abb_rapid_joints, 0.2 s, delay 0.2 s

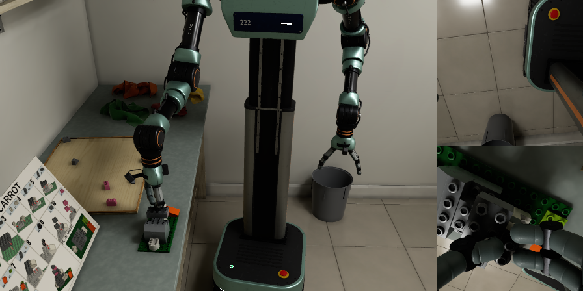R joints 26 5 56 5 -80 141, 554 -278 885, 3 1 -100, -81 -59 -4, 6, tips 0 -14 129, 12 8 130, -12 9 131. L joints -51 13 102 10 -50 93, 65 301 787, 0 0 -100, 0 -100 0, 126, tips 0 75 145, 12 -74 147, -12 -74 147. Torso joints 916. Base. Camera 1544 147 1681, -85 -19 -49, -21 98 -2
T_ROB_R: MoveAbsJ [26.3,4.9,55.7,5.3,-80.2,141.0], vmax, fine, tool0;
T_ROB_R: g_MoveTo 5.6;
T_ROB_R: Set_thumb [0.0,-13.7,128.8];
T_ROB_R: Set_index [11.5,8.4,130.5];
T_ROB_R: Set_middle [-11.5,9.4,130.7];
T_ROB_L: MoveAbsJ [-51.5,12.7,101.6,10.4,-50.1,93.1], vmax, fine, tool0;
T_ROB_L: g_MoveTo 126.1;
T_ROB_L: Set_thumb [0.0,75.1,145.4];
T_ROB_L: Set_index [11.5,-74.1,146.5];
T_ROB_L: Set_middle [-11.5,-74.1,146.5];
Set_torso [915.7];
Set_base [0.0,0.0,0.0];

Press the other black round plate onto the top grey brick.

T_ROB_R: MoveAbsJ [25.9,4.8,56.8,5.3,-81.3,141.1], vmax, fine, tool0;
T_ROB_R: g_MoveTo 0.4;
T_ROB_R: Set_thumb [0.0,-10.7,128.7];
T_ROB_R: Set_index [11.5,6.5,129.5];
T_ROB_R: Set_middle [-11.5,4.5,127.7];
T_ROB_L: MoveAbsJ [-51.6,12.7,101.8,10.4,-50.2,93.1], vmax, fine, tool0;
Set_base [-0.1,0.1,0.0];
